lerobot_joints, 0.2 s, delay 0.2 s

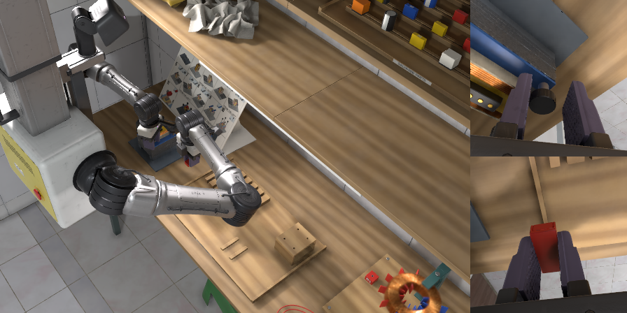R joints 60 30 -76 117 66 -100 84, 417 -78 153, 0 0 -100, -6 -100 0, 20. L joints 66 36 -91 121 65 -88 23, 388 111 109, 1 1 -100, -89 -45 -1, 33. Torso joints 387. Base. Camera -344 -1048 1544, 47 47 -74, 73 -68 3
{"right_j1.pos": 60.1, "right_j2.pos": 30.1, "right_j3.pos": -75.5, "right_j4.pos": 116.6, "right_j5.pos": 66.1, "right_j6.pos": -99.6, "right_j7.pos": 84.5, "right_grip.pos": 21, "left_j1.pos": 65.7, "left_j2.pos": 35.8, "left_j3.pos": -91.1, "left_j4.pos": 120.7, "left_j5.pos": 64.9, "left_j6.pos": -87.6, "left_j7.pos": 22.6, "left_grip.pos": 35, "t1.pos": 386.9, "forward.pos": 0.0, "left.pos": 0.0, "turn_left.pos": 0.0}

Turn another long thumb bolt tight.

{"right_j1.pos": 60.2, "right_j2.pos": 29.9, "right_j3.pos": -75.5, "right_j4.pos": 116.3, "right_j5.pos": 66.1, "right_j6.pos": -99.6, "right_j7.pos": 84.4, "right_grip.pos": 1, "left_j1.pos": 65.6, "left_j2.pos": 40.4, "left_j3.pos": -90.5, "left_j4.pos": 121.3, "left_j5.pos": 65.5, "left_j6.pos": -86.1, "left_j7.pos": 18.4, "left_grip.pos": 34, "t1.pos": 387.0, "forward.pos": -0.1, "left.pos": 0.0, "turn_left.pos": 0.0}
